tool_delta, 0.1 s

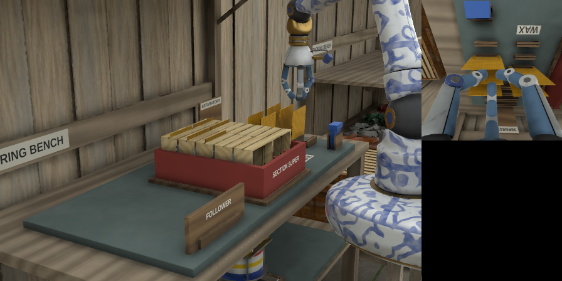R 257 338 1690, 1 100 1, -87 1 -48, 17, tips 0 -17 147, 14 9 146, -14 8 146. Base. Camera 1373, 0 27 96, 100 1 0

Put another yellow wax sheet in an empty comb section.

R492482512501500500499i500500500m500500500 B500500500
